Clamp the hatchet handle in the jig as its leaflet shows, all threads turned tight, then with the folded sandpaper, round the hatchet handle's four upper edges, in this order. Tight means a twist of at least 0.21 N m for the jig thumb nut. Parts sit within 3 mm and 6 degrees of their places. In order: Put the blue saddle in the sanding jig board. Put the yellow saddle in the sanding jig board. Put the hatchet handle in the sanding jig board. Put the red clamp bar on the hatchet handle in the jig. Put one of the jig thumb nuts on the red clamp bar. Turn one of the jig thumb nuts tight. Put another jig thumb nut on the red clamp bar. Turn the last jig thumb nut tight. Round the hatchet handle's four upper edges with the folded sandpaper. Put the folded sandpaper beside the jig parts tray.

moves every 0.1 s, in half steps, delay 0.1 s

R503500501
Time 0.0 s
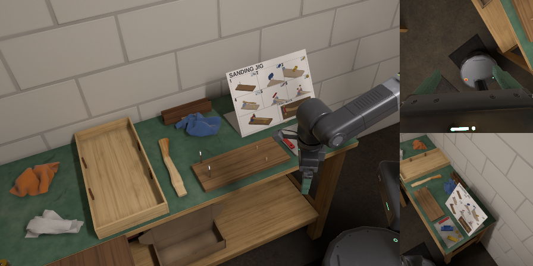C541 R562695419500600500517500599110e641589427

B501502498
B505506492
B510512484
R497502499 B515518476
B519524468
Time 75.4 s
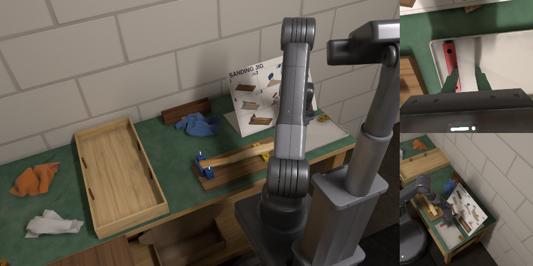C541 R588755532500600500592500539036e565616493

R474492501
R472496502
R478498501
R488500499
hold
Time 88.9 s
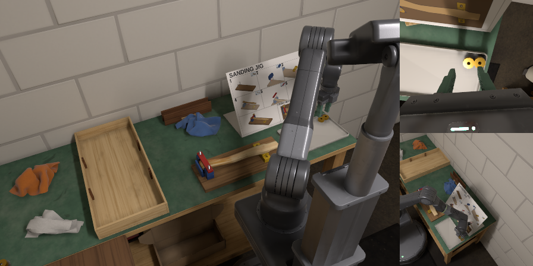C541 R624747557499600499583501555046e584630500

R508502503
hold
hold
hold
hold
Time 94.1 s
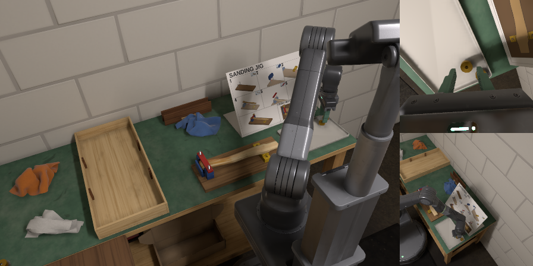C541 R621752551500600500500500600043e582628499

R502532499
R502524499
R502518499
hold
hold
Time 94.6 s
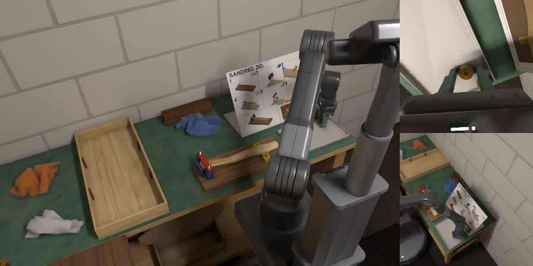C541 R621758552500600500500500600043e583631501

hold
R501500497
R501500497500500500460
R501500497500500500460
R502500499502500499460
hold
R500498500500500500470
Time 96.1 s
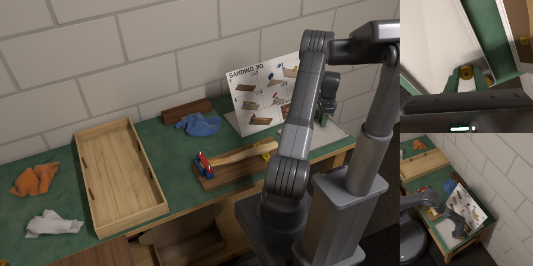C541 R621758551500600500500500600029e583631501

R499440498500490500500
R489408492500472500500
R471396485500454500500
R431424466500444500500
R391466448500442500500
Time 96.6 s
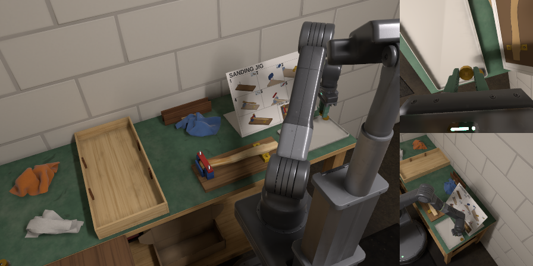C541 R616738549501600501474500597029e576616490

R372490439498444501500
R368494436499446503500
R370496435499446503500
R371498437500446500500
R369498438500446500500
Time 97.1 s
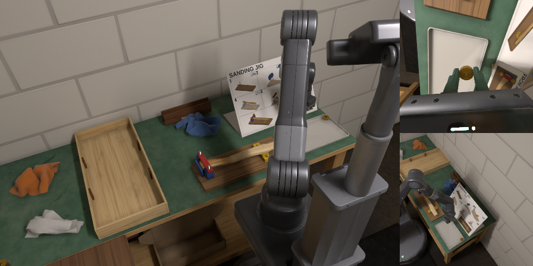C541 R581735533501600500429500570029e556603479

R369498438499446503500
R371496437499446503500
R371496437499446503500
R371498437499446503500
R371498437499446503500
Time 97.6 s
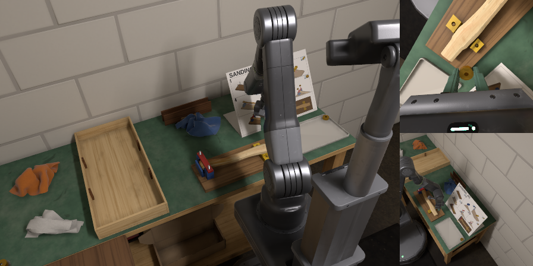C541 R545734516501600501403500526029e537596467

R369496438500446500500
R369496438500446500500
R369498438499446503500
R370498440497446504500
R378496443499450503500
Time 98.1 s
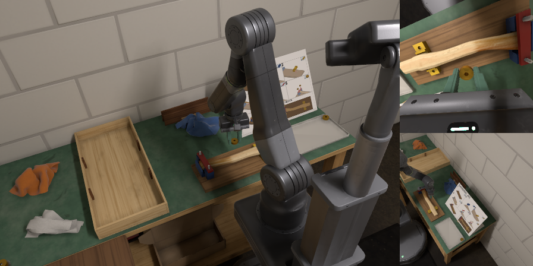C541 R509734498501600501403501474029e520594454

R390496450499454503500
R418498462499466503500
R446498475498478501500
R473498489
hold
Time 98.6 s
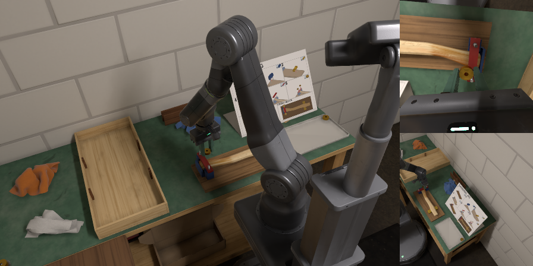C541 R487733488501600500417501444029e512595447

R500500500501500502500
hold
hold
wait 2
R504500503
hold
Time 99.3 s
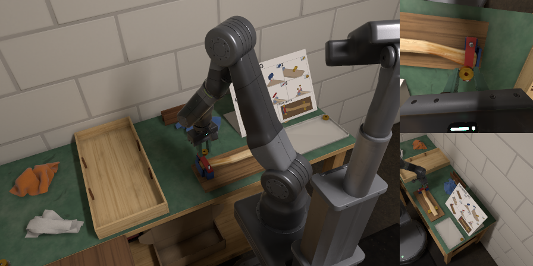C541 R486733487500600501417500444029e512595447

hold
hold
R491500518
R479502534
R477510535
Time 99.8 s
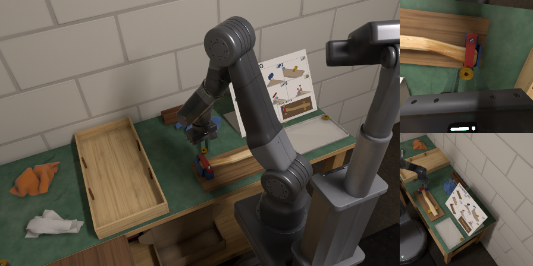C541 R484733492500600500417500444029e510596450

R483514526
R493516514
R502516504
R502516499
R502518499
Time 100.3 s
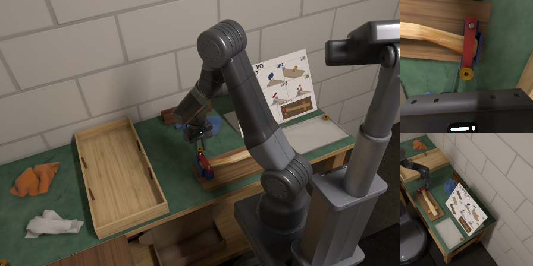C541 R481738495500600501417500444029e506600454

hold
hold
hold
R504500498500526500500
R504500498500558500500
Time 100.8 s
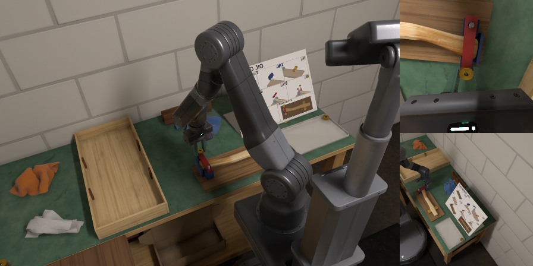C541 R481739495500600500413500451029e505601455

R504500498500586500500
R504500498500606500500
R504500498500616500500
R504500498501618502500
R504500498501618502500
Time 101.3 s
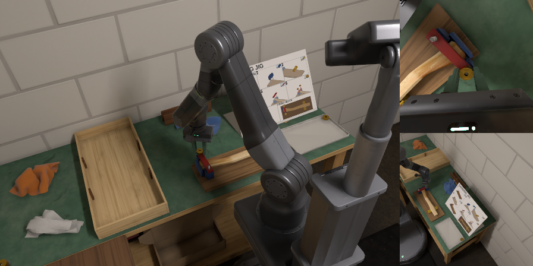C541 R481739495500600501410500544029e505601455

R504500498501618502500
R504500498501618502500
R504500498501618502500
R504500498501618502500
R504500498501618502500
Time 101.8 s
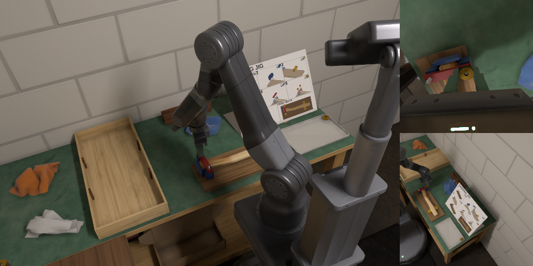C541 R481739495500600501500499600029e505601455

R504500498501620502500
R504500498501620502500
R504500498501618502500
R504500498500618500500
R504500498498618501500
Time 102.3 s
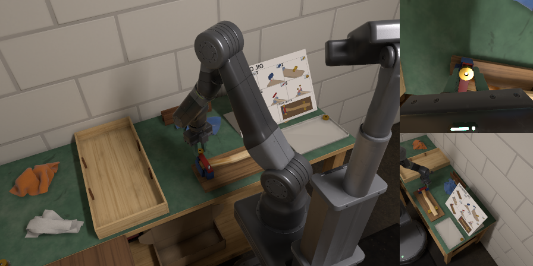C541 R481740495500600501590499543029e505601455

R504500498499618503500
R502500499501618502500
R502500499499618503500
R502500499499618503500
R502500499501618502500
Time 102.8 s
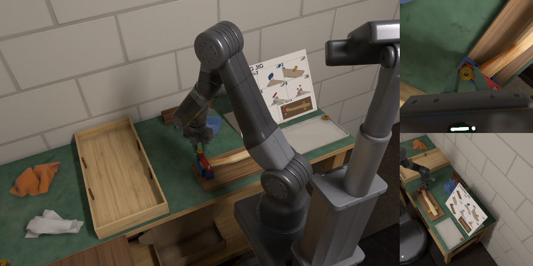C541 R481740495500600500578500438029e505601455

R502500499501618502500
R502500499501618502500
R502500499501618502500
R502500499501614502500
R502500499501588502500
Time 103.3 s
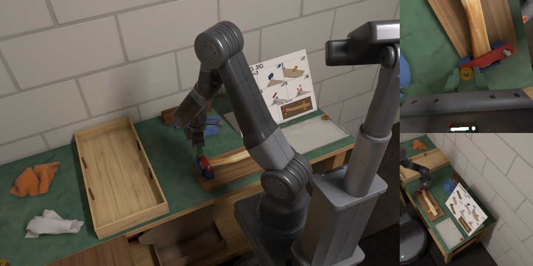C541 R481740495500600500480500402029e505601455

R502500499501558502500
R502500499501530502500
hold
hold
R502500499500500500511
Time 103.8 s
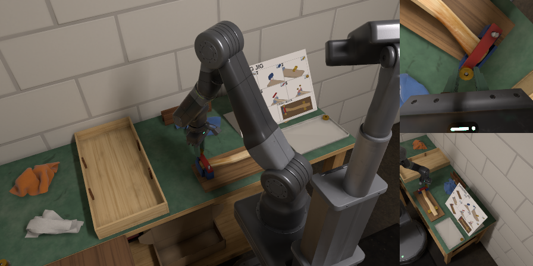C541 R481740495500600500454500411029e505601455

hold
hold
hold
hold
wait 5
R504498498500494500500
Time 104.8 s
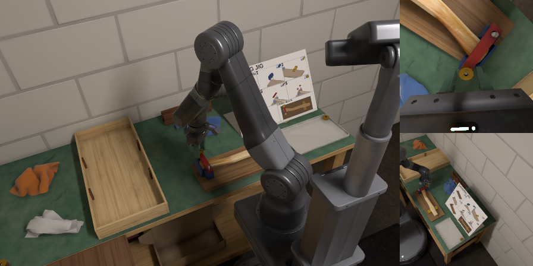C541 R481740495500600500454500411040e505601455

R504498500500472500500
R503500501500446500500
R502500499500416500500
R502500499502392499500
R502498499500384500500
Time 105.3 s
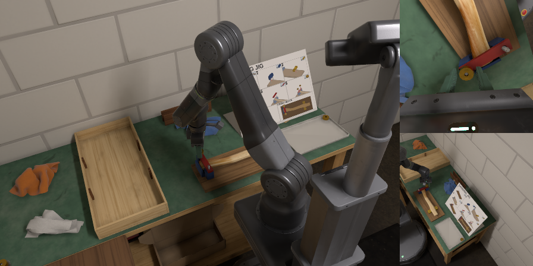C541 R481740495500600501514501401040e505601455

R502498499500382500500
R502500499500382500500
R504500498500382500500
R504500498500382500500
R502500499500382500500
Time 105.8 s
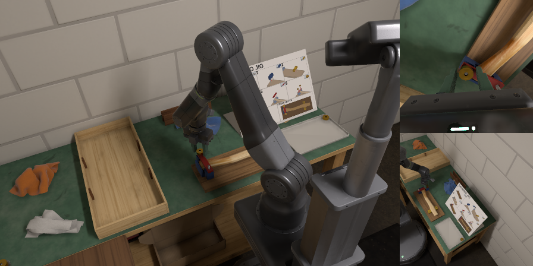C541 R481740495500600500595500469040e505601455

R502500499500382500500
R502498499500382500500
R502498499500382500500
R502500499502382499500
R503500501502382499500
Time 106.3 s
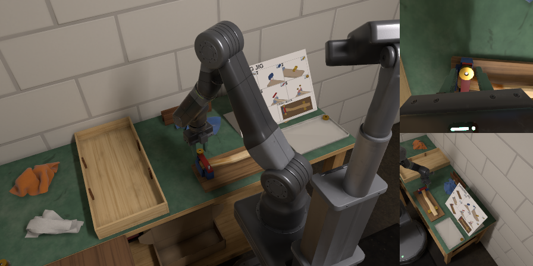C541 R481740495500600501570500572040e505601455

R504498498500382500500
R504498498500382500500
R502500499500382500500
R502500499502382499500
R502500499502382499500
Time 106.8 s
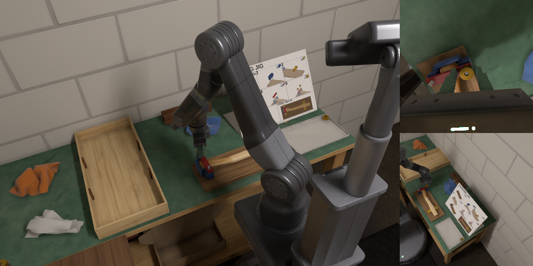C541 R481740495500600500466499594040e505601455

R502498499500382500500
R503500501500382500500
R503500501502382499500
R504500498502382499500
R503498496500382500500
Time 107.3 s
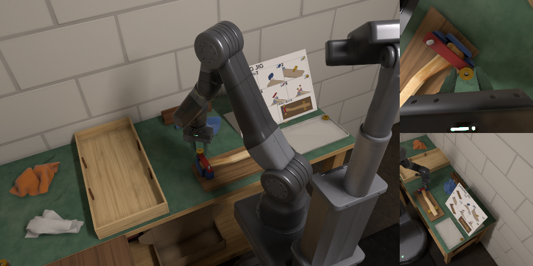C541 R481740495500600501401500511040e505601455

R502498499500386500500
R503500501500404500500
R502500499500428500500
R502500499500460500500
hold
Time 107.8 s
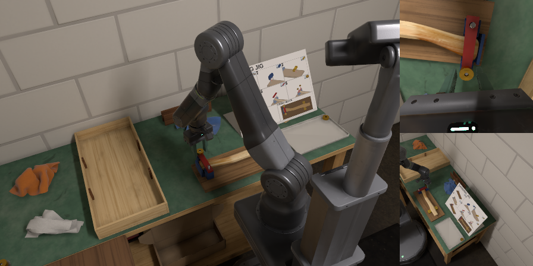C541 R481740495500600500421500438040e505601455

hold
hold
R502498499500500500460
hold
hold
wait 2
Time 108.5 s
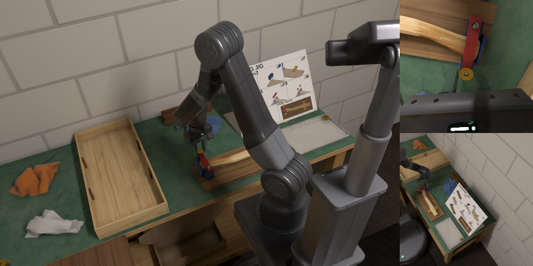C541 R481740495500600500422500438027e505601455

hold
R502500499500516500500
R502500499500542500500
R502500499501570502500
R502500499501596502500
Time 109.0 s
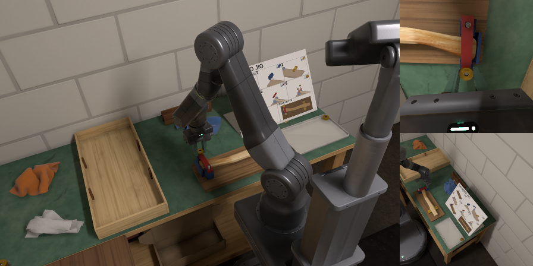C541 R481740495500600500407500464027e505601455

R502500499500612500500
R502500499500618500500
R504500498501618502500
R504500498501618502500
R504500498501618502500
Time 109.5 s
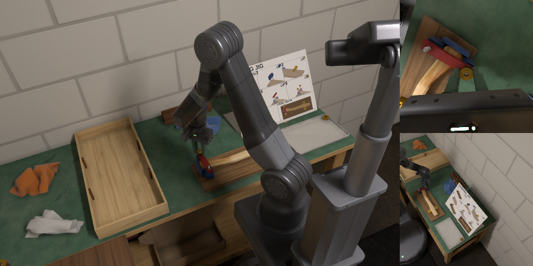C541 R481740495500600500425500566027e505601455

R504500498501618502500
R504500498501618502500
R504500498501618502500
R504500498501618502500
R504500498500618500500
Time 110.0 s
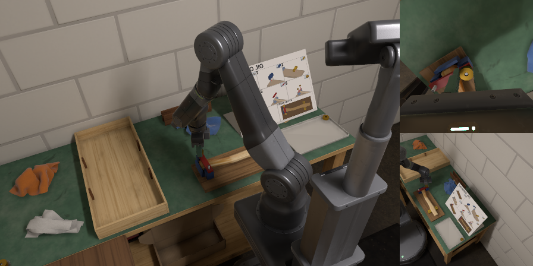C541 R481740495500600501526500597027e505601455

R504500498500618500500
R504500498500620500500
R504500498500620500500
R504500498501618502500
R504500498501618502500
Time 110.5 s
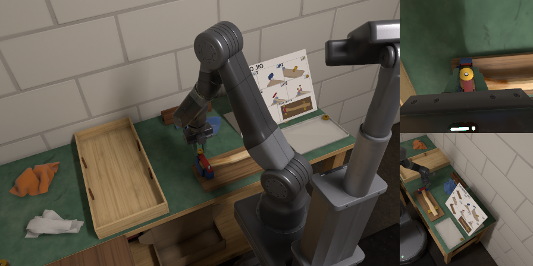C541 R481740495500600501598500518027e504601455

R504500498501618502500
R504500498499618503500
R504500498501618502500
R504500498501618502500
R504500498501618502500
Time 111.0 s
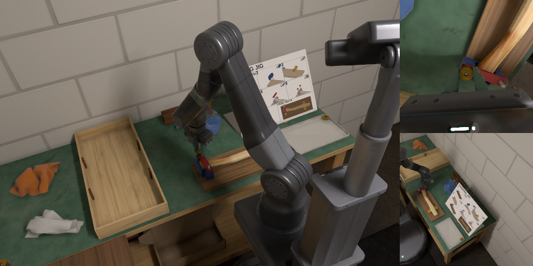C541 R481740495500600500560500420027e504601455

R502500499501618502500
R502500499501618502500
R502500499501608502500
R502500499501588502500
R502500499501558502500
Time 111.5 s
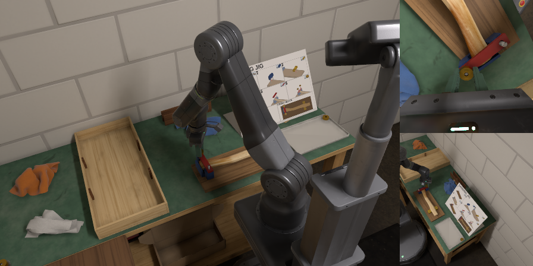C541 R481740495500600500464500407027e504601455

hold
R502500499501506502500
hold
hold
R502500499500500500513
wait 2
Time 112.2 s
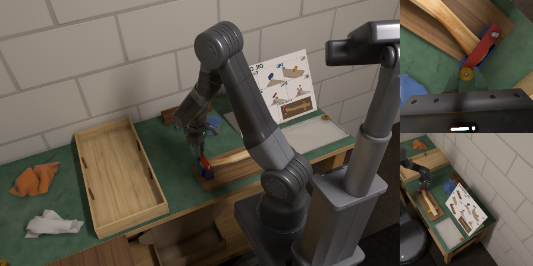C541 R481740495500600500453500412027e505601455

hold
hold
hold
R504498498500484500500
R504498498500458500500
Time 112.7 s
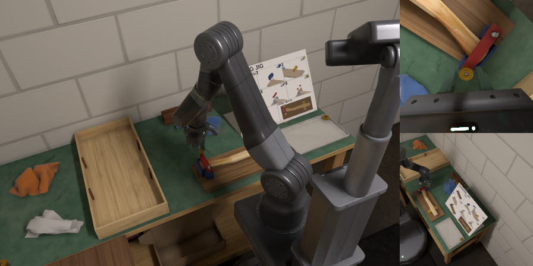C541 R481740495500600500458500409040e504601455

R502500499501430502500
R502500499501404502500
R503500501502388499500
R503498501502382499500
R502500499500382500500
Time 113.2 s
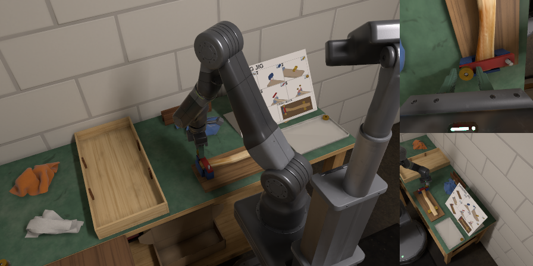C541 R481740495500600501545501410040e505601455

R502500499500382500500
R502500499500382500500
R502498499500382500500
R502498499500382500500
R504498498502382499500
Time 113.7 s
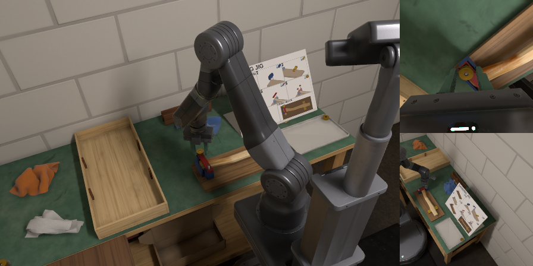C541 R481740495499600500600501501040e505601455

R504500498502382499500
R502500499499382498500
R502500499499382498500
R502500499500382500500
R502498499500382500500
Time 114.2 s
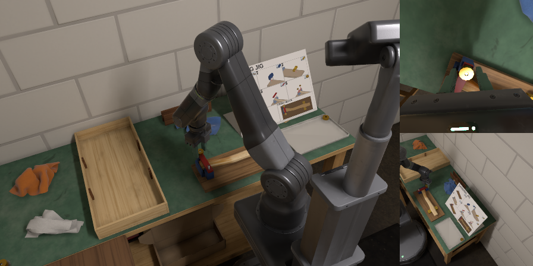C541 R481740495500600500543500590040e504601455

R503498501500382500500
R503500501500382500500
R502500499502382499500
R502500499503382501500
R504498498500382500500
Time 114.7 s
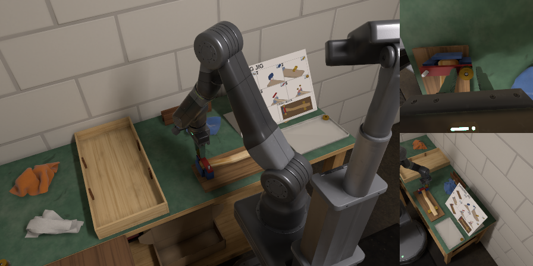C541 R481740495500600501438499578040e504601455

R504498498500382500500
R502500499500382500500
R502500499500382500500
R502500499500382500500
R502498499500394500500
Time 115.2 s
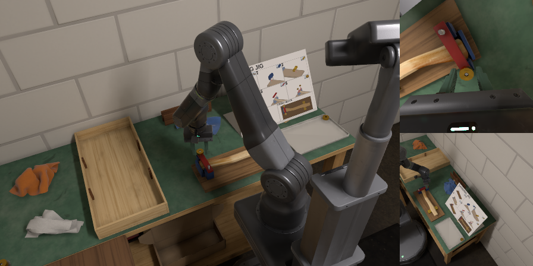C541 R481740495500600500402500478040e504601455

R502498499500414500500
R502500499500442500500
R503500501500474500500
hold
hold
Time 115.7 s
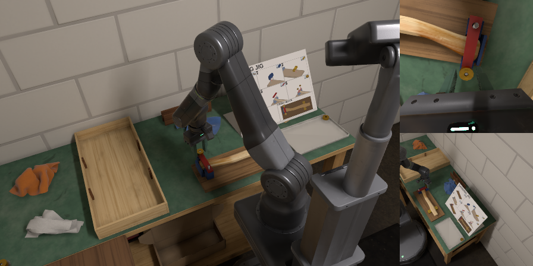C541 R481740495500600500422500438040e504601455

hold
hold
hold
R503498496
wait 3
R502500499501500502460
hold
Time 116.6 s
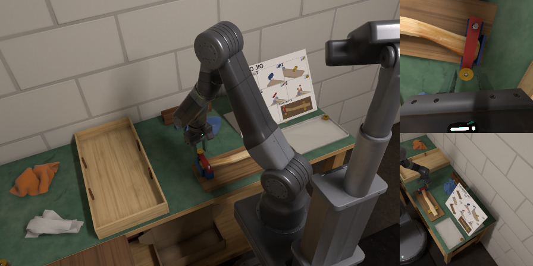C541 R481740495500600500422500438040e505601455

R504500498500500500500
hold
hold
hold
R502498499500514500500
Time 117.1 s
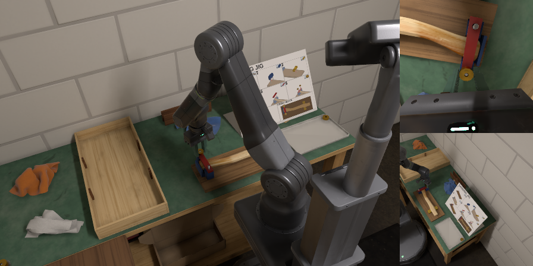C541 R481740495500600500422500438029e505601455

R502498499500540500500
R502498499500570500500
R502498499500598500500
R503498501500614500500
R503500501500618500500
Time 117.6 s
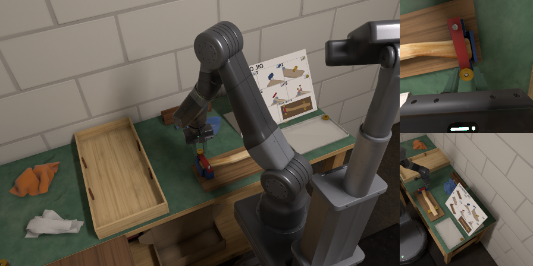C541 R481740495500600500400500494029e504601455

R504500500501618502500
R504500500501618502500
R504500500500618500500
R506498499500618500500
R506500499501618502500
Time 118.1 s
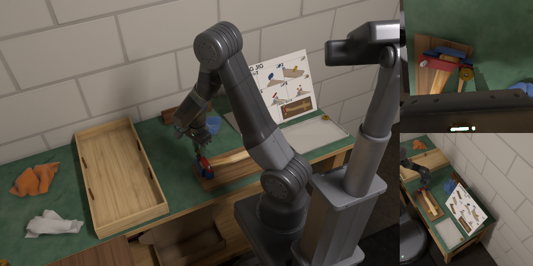C541 R481740495500600500451500587029e504601455

R505500497501618502500
R505500497500618500500
R507500497500618500500
R507500497500618500500
R507500497498618501500
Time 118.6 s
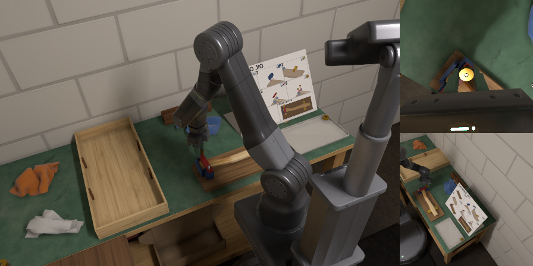C541 R481740495500600501556499583029e504601455

R505500496498618501500
R505500496498620501500
R505500496498620501500
R505498496499618503500
R503498496499618503500
